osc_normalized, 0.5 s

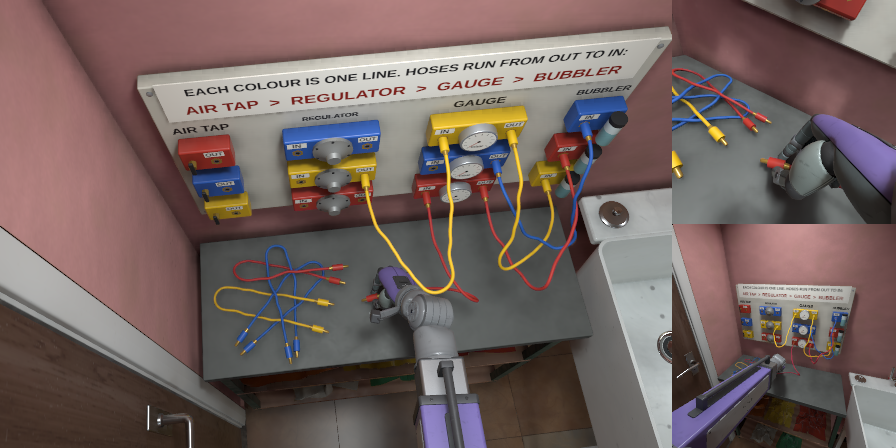R 659 -41 39, -2 30 -95, 99 -13 -6, 0, tips 15 37 122, 16 60 122, 7 32 73, -8 29 66, -17 31 57. Base. Camera 327 128 1277, 38 -9 -92, -24 -97 0

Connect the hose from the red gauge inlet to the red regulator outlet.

[0.065, 0.074, 0.113, 0.379, 0.133, -0.360, 1.00, 0.000, 0.000, 0.000, 0.000, 0.000, 0.000, 0.000, 0.004, -0.006, 0.000, 0.000, -0.007, 0.000, 0.000, 0.000, 0.000, 0.000, 0.000]
